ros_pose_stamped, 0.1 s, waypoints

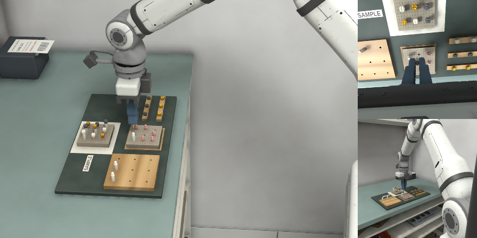R 663 -89 76, 1 0 -100, 19 -98 0, 7. Base. Camera 271 876 815, 23 -78 -58, -96 -27 -2
pose: {position: {x: 0.6629, y: -0.0889, z: 0.0758}, orientation: {x: -0.995, y: -0.096, z: -0.003, w: 0.001}}
gripper: {position: 0.0066}
base: {forward: 0.0000, left: 0.0000, turn_left: 0.000}

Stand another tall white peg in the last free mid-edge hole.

pose: {position: {x: 0.6625, y: -0.0933, z: 0.0630}, orientation: {x: -0.995, y: -0.096, z: -0.003, w: 0.003}}
gripper: {position: 0.0041}
base: {forward: -0.0007, left: 0.0000, turn_left: 0.000}
